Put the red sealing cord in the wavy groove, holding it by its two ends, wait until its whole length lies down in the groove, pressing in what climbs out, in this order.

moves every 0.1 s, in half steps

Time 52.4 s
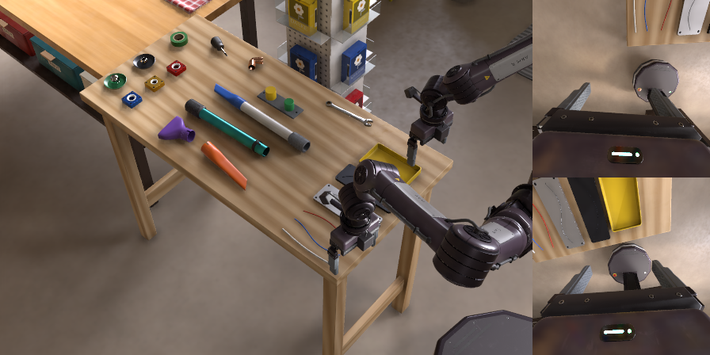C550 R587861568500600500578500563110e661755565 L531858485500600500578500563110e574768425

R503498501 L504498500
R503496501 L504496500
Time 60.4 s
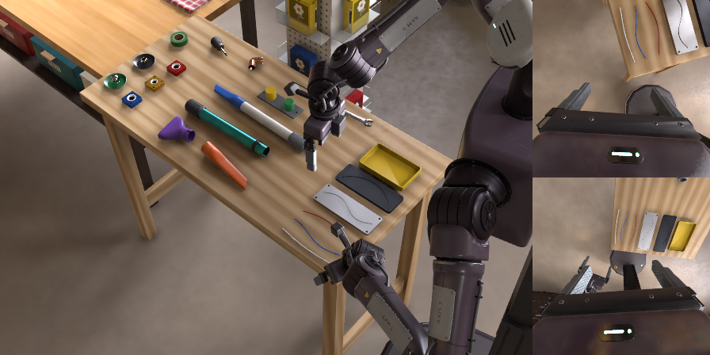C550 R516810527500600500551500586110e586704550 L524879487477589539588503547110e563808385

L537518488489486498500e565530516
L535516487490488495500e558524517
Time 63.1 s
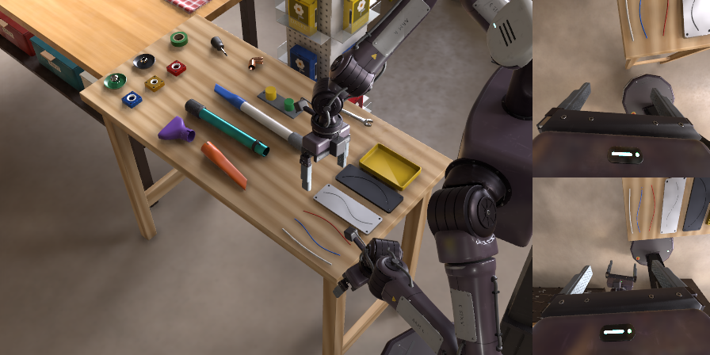C550 R516822515496598478573518566110e581711559 L534883483478594526583504556110e581814389

R505538445467542497500e478546547
R505536440464548495500e478552552
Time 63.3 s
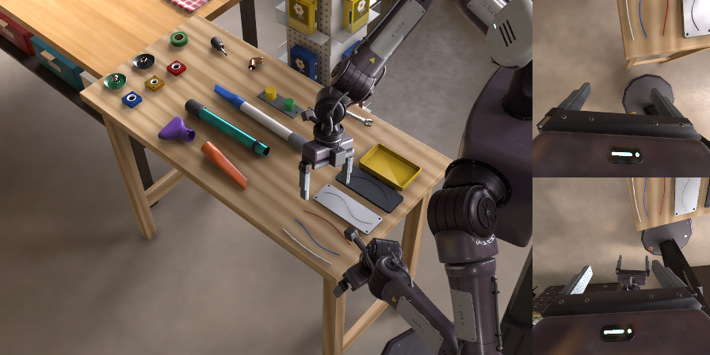C550 R516826509493594467584523549110e579716564 L534883483478594526583504556110e582814389

R506532435459554491500e479560556
R506528435455558486500e482568557
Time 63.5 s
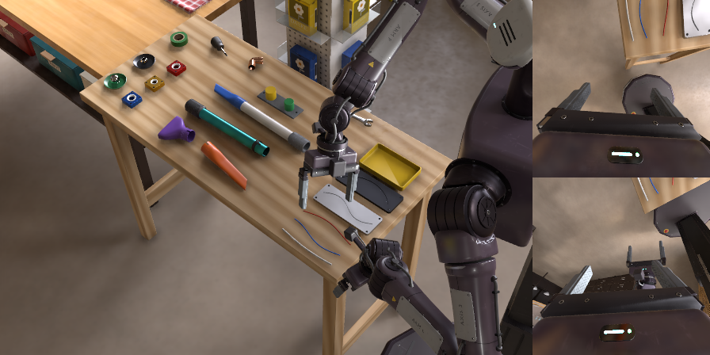C550 R516830501489588455593525526110e576722570 L534883483478594526583504556110e581814389

R506522435452564481500e486574556
R504516438449570476500e491580558
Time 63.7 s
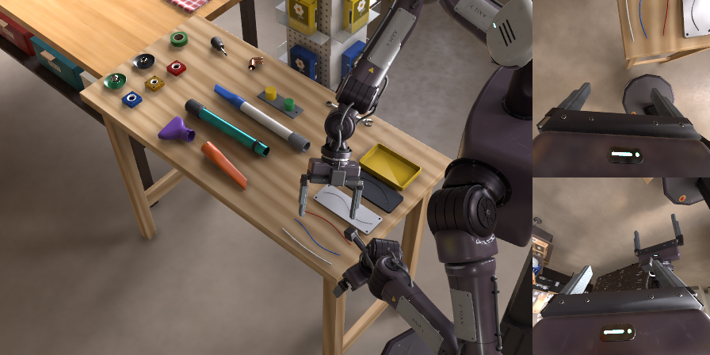C550 R516832494483580443598520498110e575730576 L534883483478594526583504556110e581814389

R502508444443574470500e498586556
R501502452439576463500e504592554
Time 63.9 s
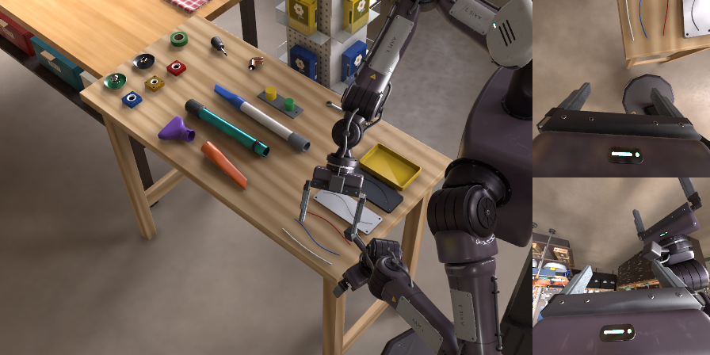C550 R516833488474569432594503467110e575739582 L534883483478594526583504556110e582814389

R496498464437578457500e510598553
R493498478437582452500e518600548
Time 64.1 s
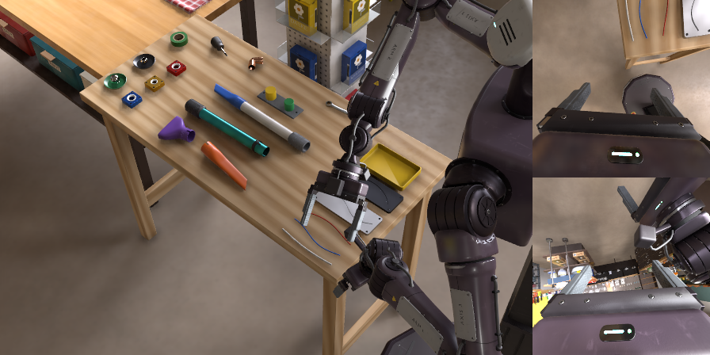C550 R515833485463557427579477443110e575750588 L534883483478594526583504555110e581813389

R491500494434582447500e527600542 Le503506505
R491502508430582445500e534600538
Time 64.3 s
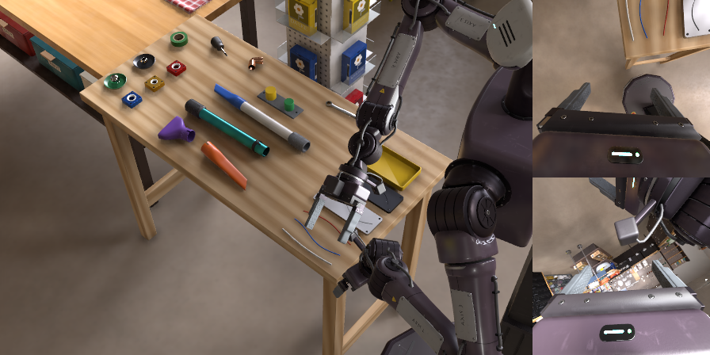C550 R514833484451547427551447432110e578761593 L534883483478594526583504556110e582814389

R492506524429584443500e538594530
R497518537426584440500e546592528
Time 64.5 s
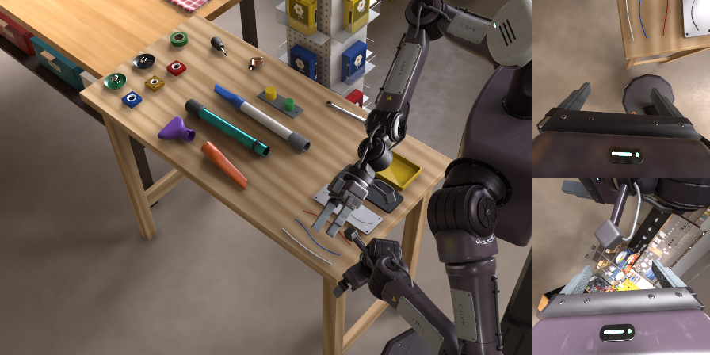C550 R513834488438541433514422439110e582771596 L534883483478594526583504556110e582814389

R502526551425582441500e554592522
R510536560428582442500e561588518
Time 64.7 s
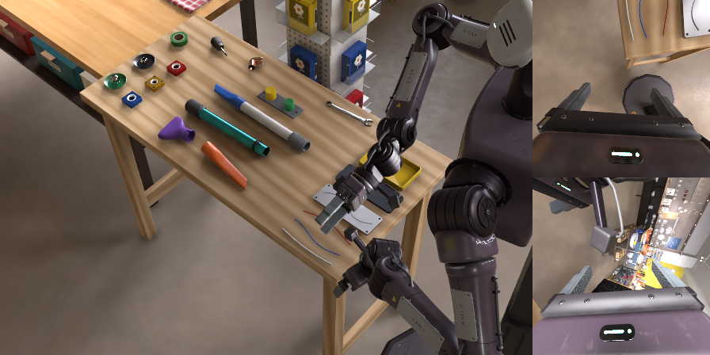C550 R513838494427538443479409465110e588781599 L534883483478594526583504556110e582814389

R520546568430582445500e562578513
R530552573431580447500e565568509
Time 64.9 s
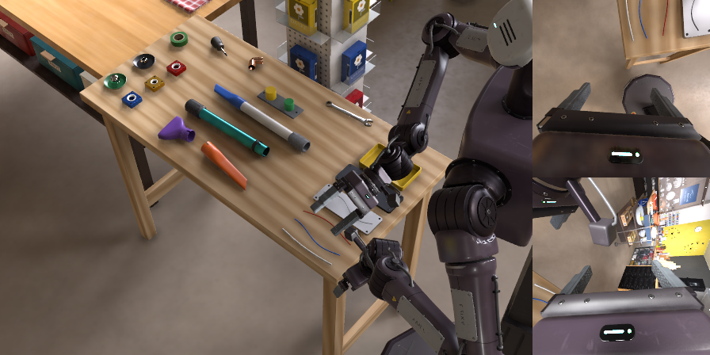C550 R515843501420541457454411500110e595790601 L534883483478594526583504556110e582814389

R542558573435578449500e565560506
R551562572439578453500e565552501
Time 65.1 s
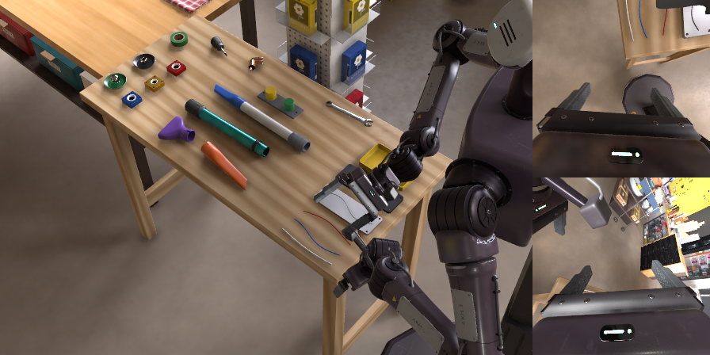C550 R520850509418548470444426536110e603796602 L534883483478594526583504556110e582814389

R559564571444576457500e563546498
R566562567449574461500e561538499
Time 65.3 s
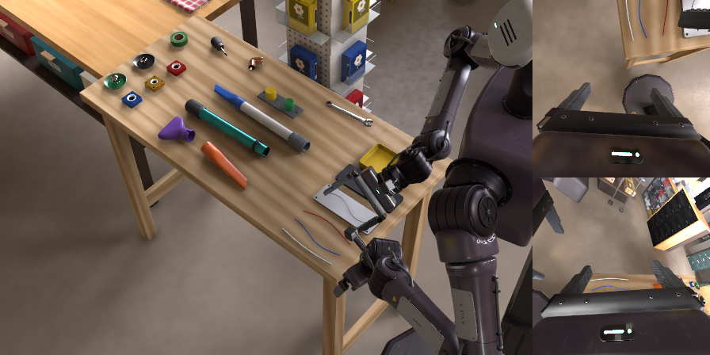C550 R527857517419557483448446566110e610801602 L534883483478594526583504556110e582814389

R571562559456570464500e557532497
R574556553464566469500e553526495
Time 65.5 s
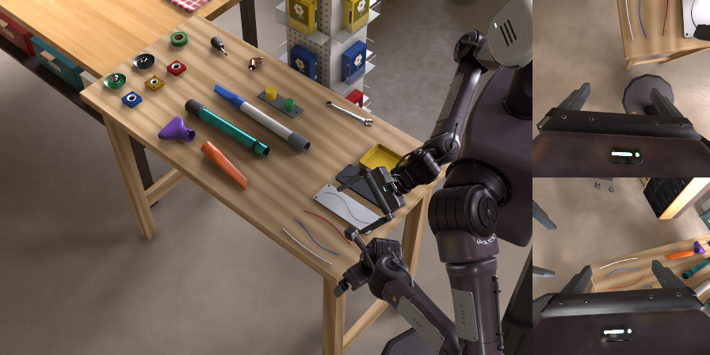C550 R535864524425565494462464585110e617805602 L534883483478594526583504556110e582814390

R575550547468560473500e549520495
R572542539472554475500e546514497
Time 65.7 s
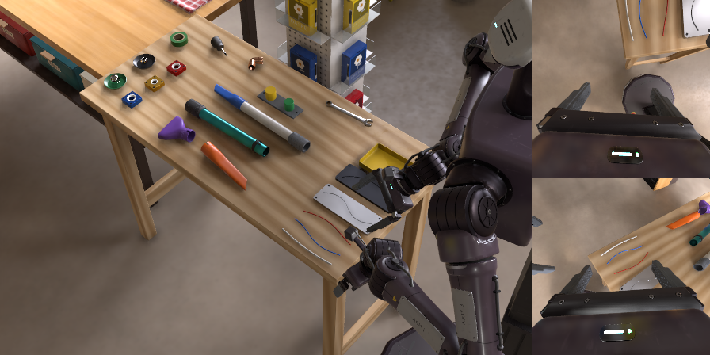C550 R543869529431573502479478595110e623807601 L534883483478594526583504556110e582814390

R567536531477548479500
R559530526482542483500
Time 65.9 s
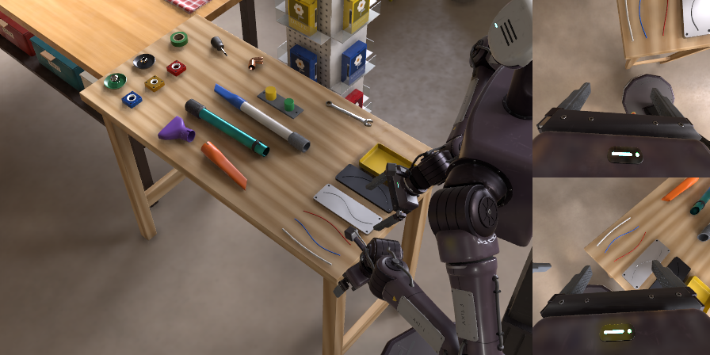C550 R550873532438578507495487599110e627808601 L534883483478594526583504556110e582814390

R551524520486534485500
R540516515491526489500e518502498
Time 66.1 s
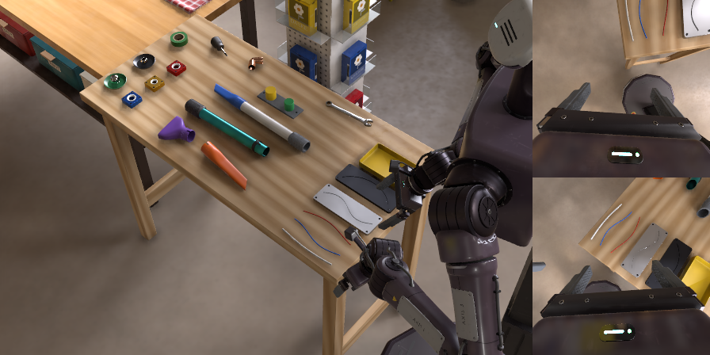C550 R555875534443581511507492599110e631810600 L534883483478594526583504556110e582814390

R530512510495518492500e506498501
R518506505498510497500e504502500 L502500499
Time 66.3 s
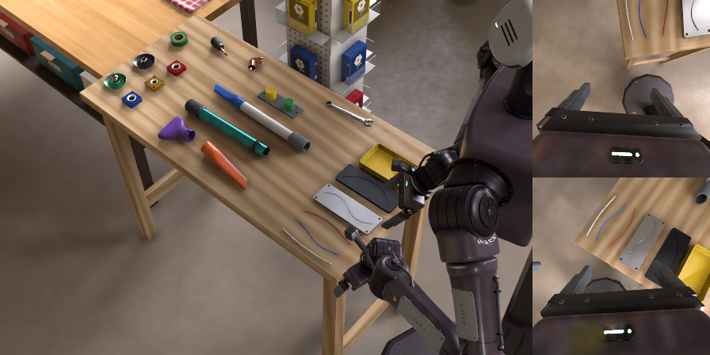C550 R557877535446583513513493599110e632809600 L534883483478594526583504556110e582814390

R508502502499504498500e503502498
Re502500499
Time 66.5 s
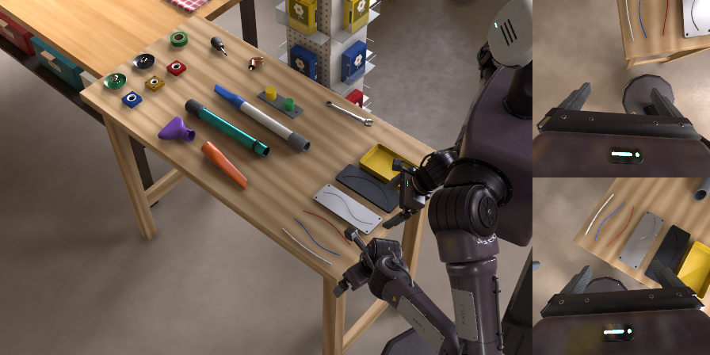C550 R558877535446583513514494599110e632809600 L534883483478594526583504556110e582814390

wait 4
R503498498
hold
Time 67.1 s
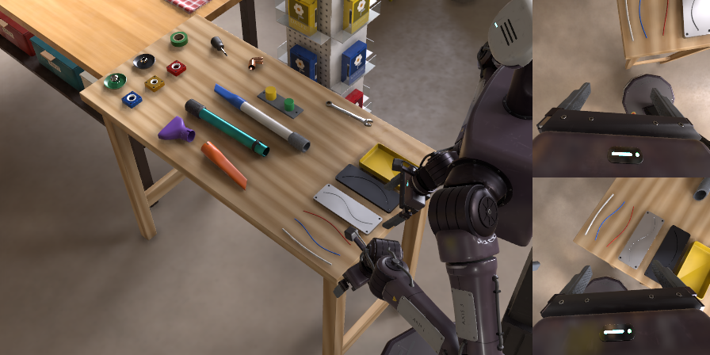C550 R558877535446583513513494599110e632809600 L534883483478594526583504556110e582814390

hold
hold
R490502492497500495460 L502502506498498497460
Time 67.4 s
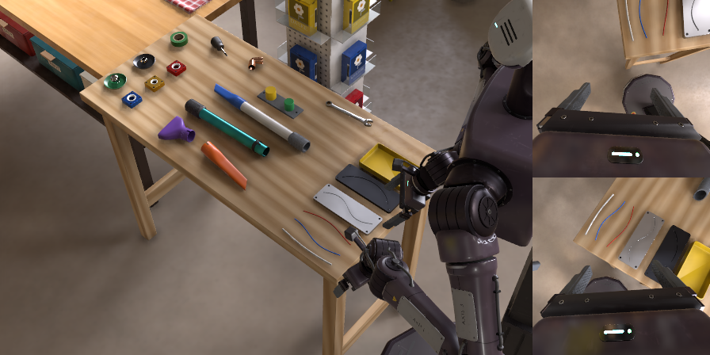C550 R558877535446583513513494599110e632809600 L534883483478594526583504556110e582814390

R482506502497502488460e560534467 L502506515494498494460
R478512518499506487460e563546450 L503508524492500495460
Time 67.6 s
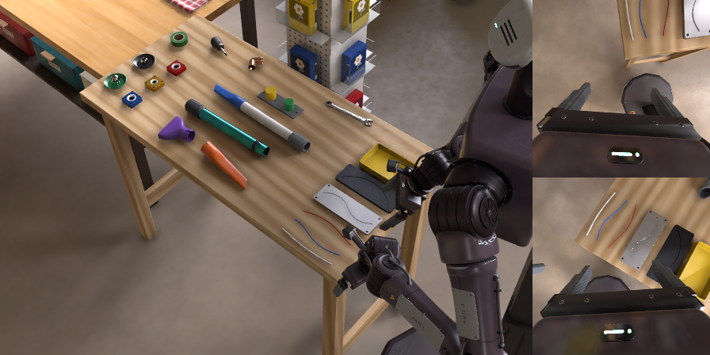C550 R556877535450586512514494599110e638813597 L534884485480595524583503556110e583818394

R470516524497506488500e554556432 L503508531495500496500
R462518522497508488460e535564416 L502510537495500496460
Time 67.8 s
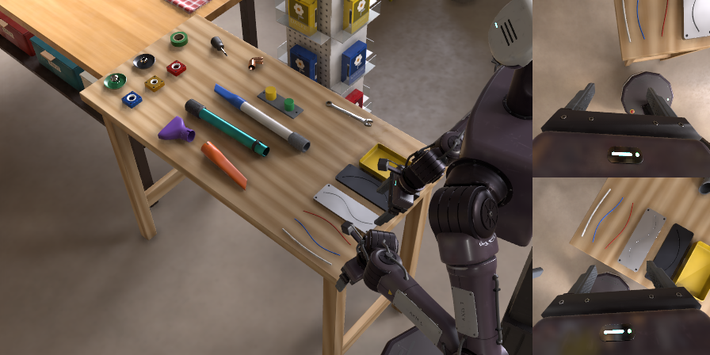C550 R552879537455588512516495599083e644819589 L534885488482596522583503556088e584822398

R443522529499512487460 L501516549494498494460
R427528534496514486460 L499522562493498493460
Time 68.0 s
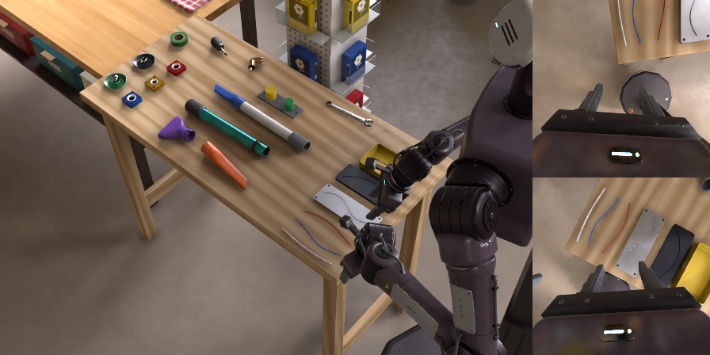C550 R546882540460591513519494598055e646827579 L534887493483597519582503557059e583827405

R419532537495516484466 L499522569493498493461
R419534537495516484500 L502522570491498494500
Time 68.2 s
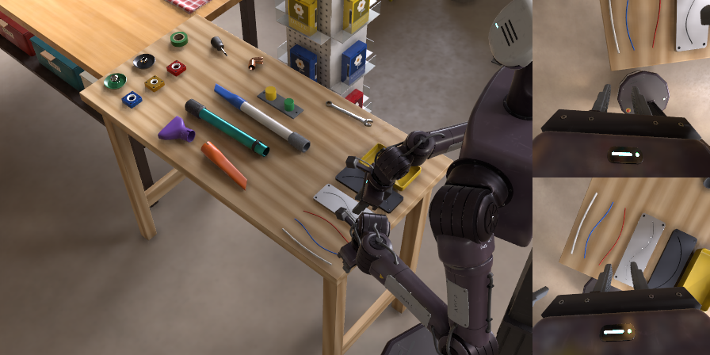C550 R538886544466593513525495597026e641833566 L534890501486598516582502557030e581832414

R419532537493516485500 L502524570492498495500
R421530536493516485500 L502524567494498494500
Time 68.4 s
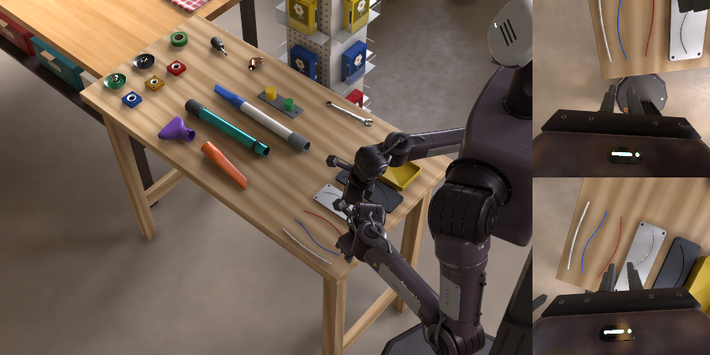C550 R528890548473595512530496595021e631836559 L534892509488598513582502558020e577835422

R425530531493516485500 L503524564493498493500
R428530529494514487500 L504524562493498493500
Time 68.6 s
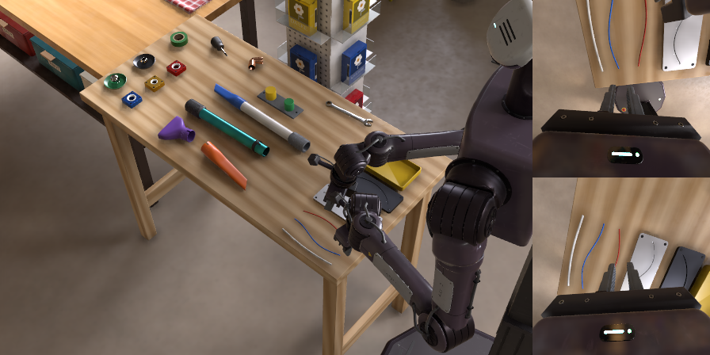C550 R520894552480597511536497593021e620836555 L534895516491599510581502558020e574837430

R436530526493512488500 L502524556494498494500
R447526524491510486500 L503522546494498494500
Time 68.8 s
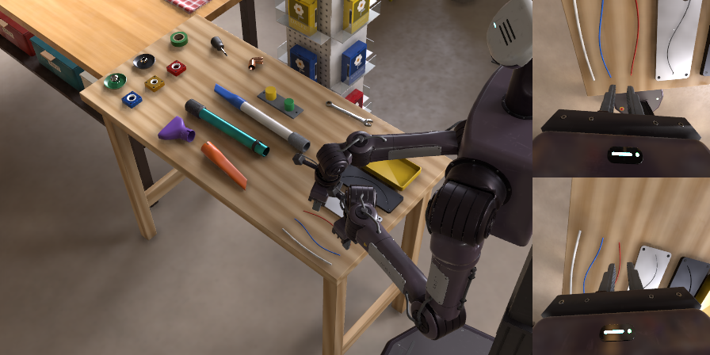C550 R513898555485599509540498592021e610834553 L534898523493599507581501559020e571838437

R461522517491508486500 L503518534494498494500
R471516511493508488500 L504516526493500493500
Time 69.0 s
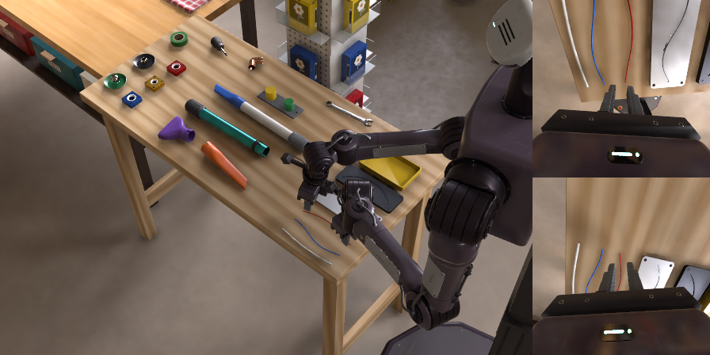C550 R508900557491599506543499590021e601831552 L534900527496600505580501559020e570838442

R483512506493506488500 L504512517493500493500
R492506503493502488500 L504506510494500494500
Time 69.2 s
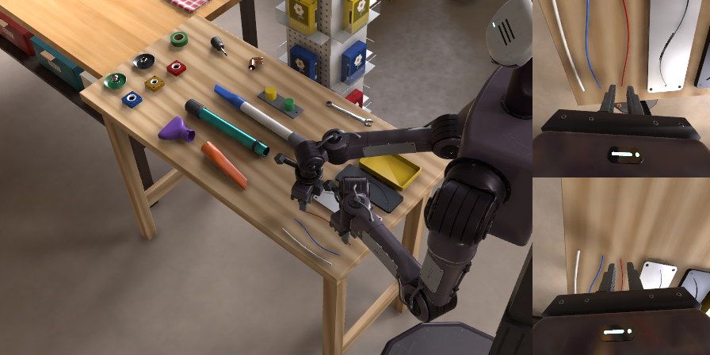C550 R505902558496600503545499589021e595828551 L534902529499600502580500559020e570838447

R498502501495500492500
L502500499
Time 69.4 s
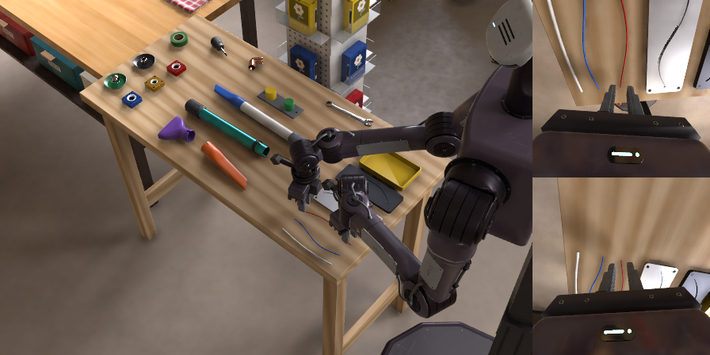C550 R505903558500600500545500589021e592826551 L534903529500600500581500559020e570838448

R503498498 L501500497500500500500
hold
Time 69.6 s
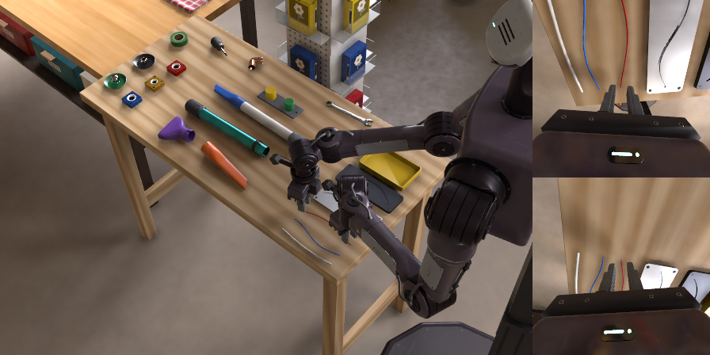C550 R505903558500600500545500589021e592826551 L534903529500600500581500559020e570838448

hold
hold
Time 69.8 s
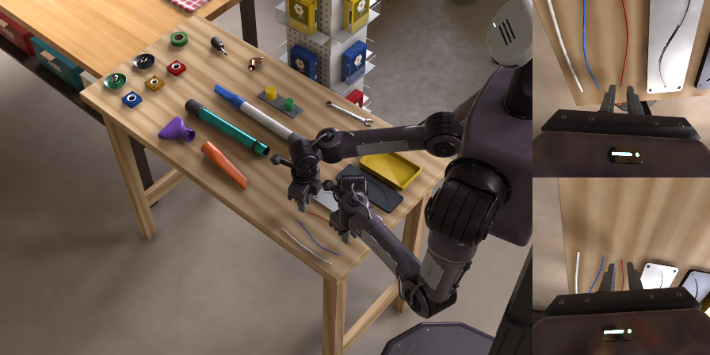C550 R505903558500600500545500589021e592826551 L534903529500600500581500559020e570838448

R501498502 L500498500
hold
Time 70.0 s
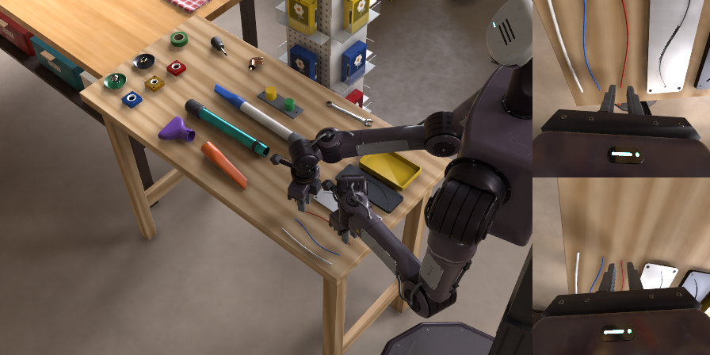C550 R505903558500600500545500589021e592826551 L534903529500600500581500559020e570838448

R503498501
hold
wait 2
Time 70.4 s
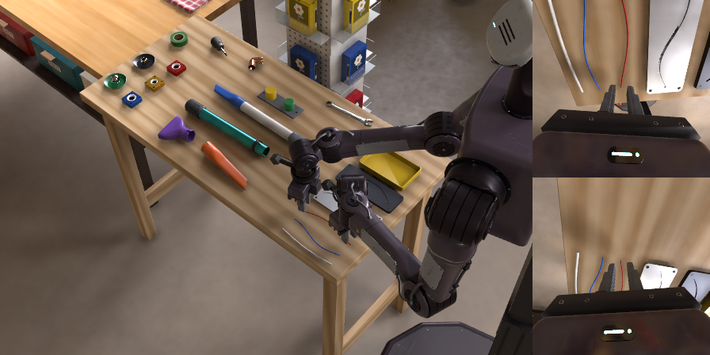C550 R505903558500600500545500589021e592826551 L534903529500600500581500559020e570838448

R503508498 L501510497500496500500
R504518500 L502520496500494500500
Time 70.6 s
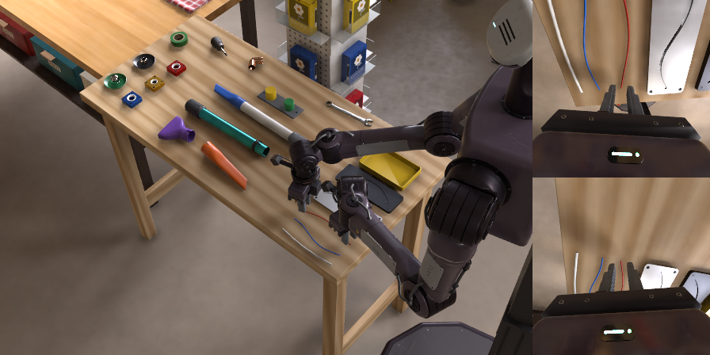C550 R505904558500600500545500589021e592825551 L534904529500600500579500561020e570838448

R503522498 L503524498
R502522499 L502524499500498500500
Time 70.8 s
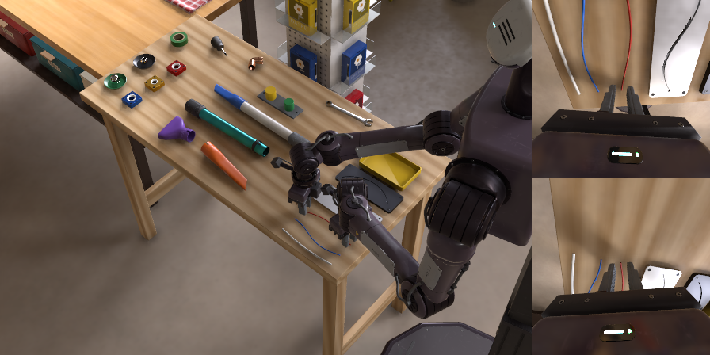C550 R505907558500600500545500589021e591825551 L534907529500600500579500561020e569838448

R502516499 L502518499
R503510501 L502510499
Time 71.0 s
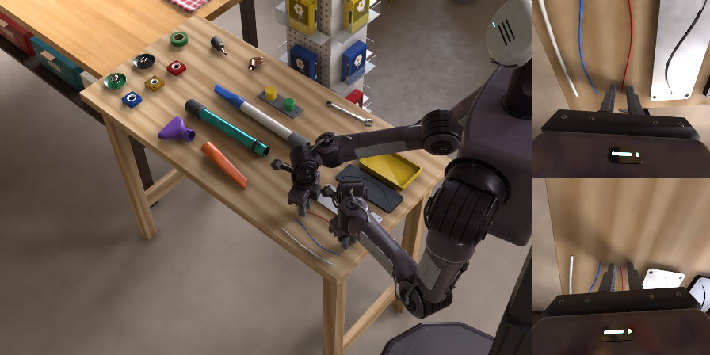C550 R505909558500600500545500589021e590824551 L534909529500600500579500562020e568838448

L502504499
hold
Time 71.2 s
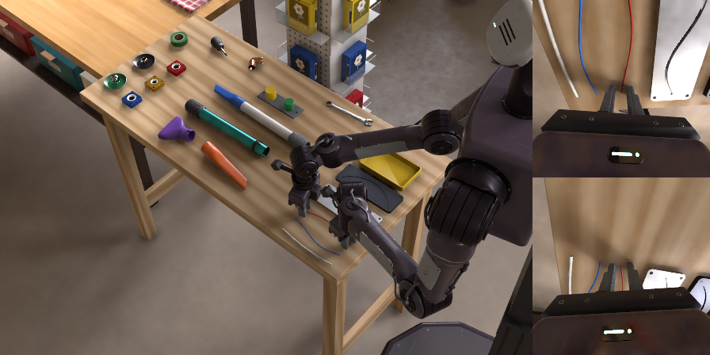C550 R505909558500600500545500589021e590824552 L534909529500600500579500562020e567838448

hold
R503500498500498500479 L502502499500500500480
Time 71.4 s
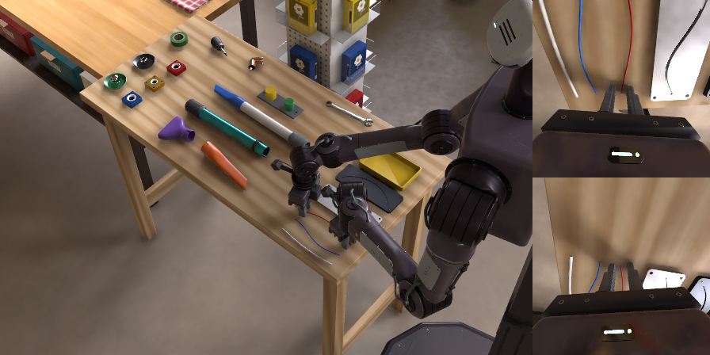C550 R505909558500600500545500589020e590824552 L534909529500600500579500562020e567838448

hold
R504500500500500500500
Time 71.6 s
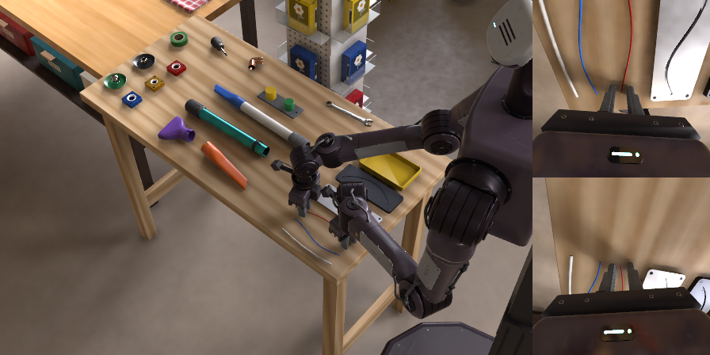C550 R505909558500600500544500590017e590824552 L534909529500600500579500562020e567838448

hold
hold
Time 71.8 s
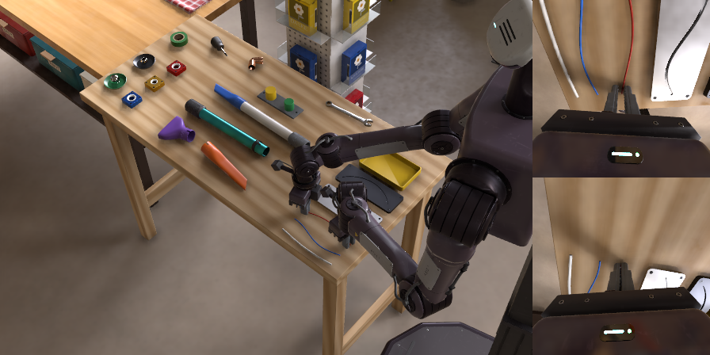C550 R505909558500600500545500590001e590824552 L534909529500600500579500562004e567838448

R500500500
hold
hold
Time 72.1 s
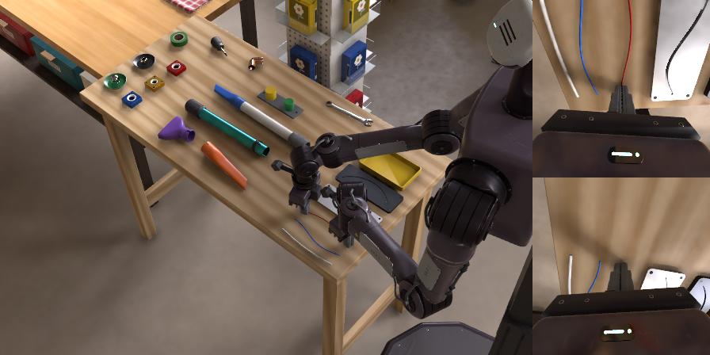C550 R505909558500600500545500590001e590824552 L534909529500600500579500562001e567838448

R503486501 L506488501500494500500
R504470502501498502500 L507472503500488500500
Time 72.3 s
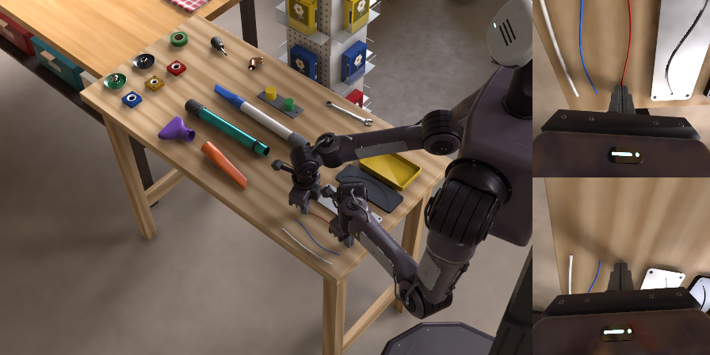C550 R505908558500600500544500590001e591825551 L534908529500600500578500563001e568838448

R513456509501494502500 L511456510500482500500
R522450517500492500500 L518452517500474500500
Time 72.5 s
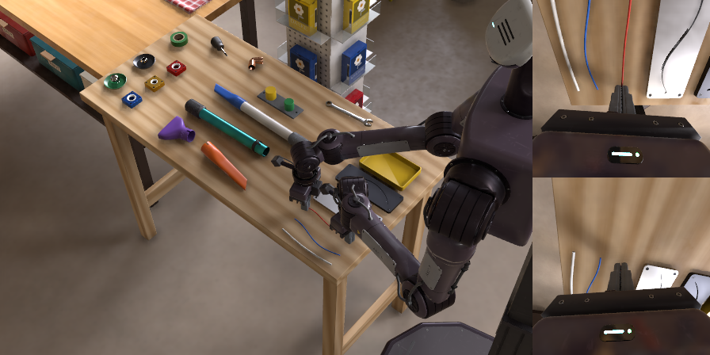C550 R506904559500600501543500590001e594827551 L535904530500600500573500568001e570838448

R531462523500492500500 L526462526500468500500
R539478528500492500500 L529478531500468500500
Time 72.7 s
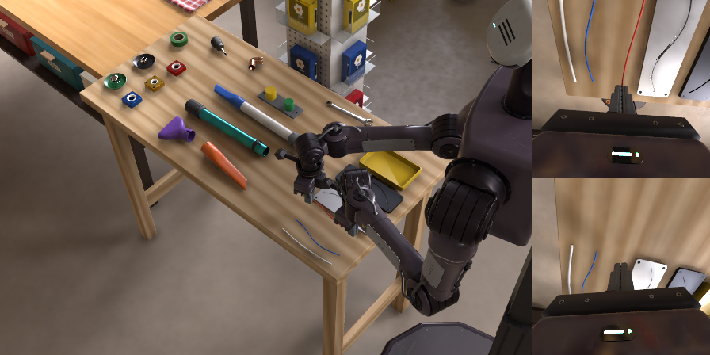C550 R509899561499600501540500592001e597829551 L538899532500600500564500576001e572838450

R541492531499492498500 L529490534500468500500
R539496532500492500500 L529496534500468500500
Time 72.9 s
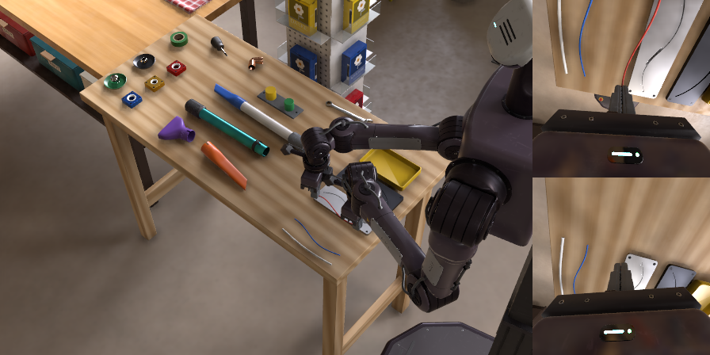C550 R514898565500600500537500593001e601831552 L541898536500600500555500584001e571838452

R537500529500492500500 L528500529501470502500
R534502524500494500500 L526502526501472502500
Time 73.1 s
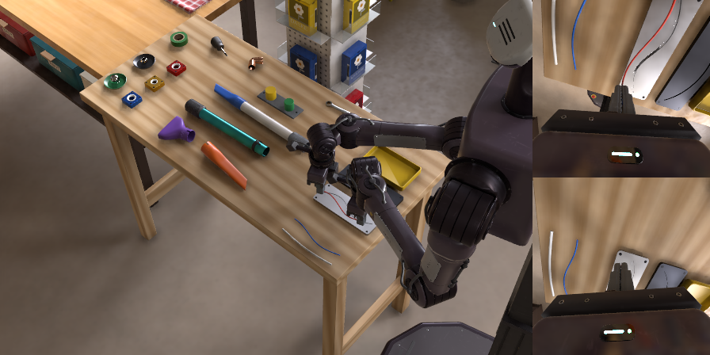C550 R518898568499600500534500594001e605832552 L544898540500600500544500590001e571838454

R528502518500494500500 L522502519500476500500
R520502513500494500500 L516502514500482500500
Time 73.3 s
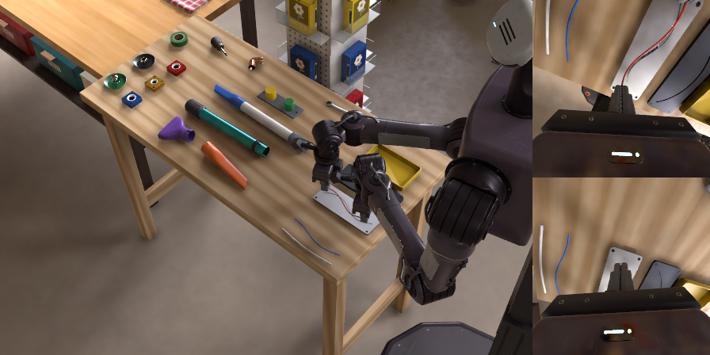C550 R521898571499600500532500595001e607833552 L546899543500600500535500594001e571837455

R514502508 L511502510500488500500
R509500504 L506502506502494499500
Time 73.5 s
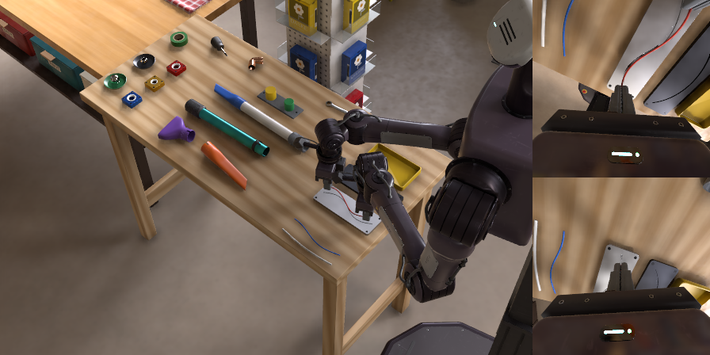C550 R522899572499600500530500595001e608833552 L547899544500600500531500595001e571837456

R506500501 L504500502
L502500499500498500500
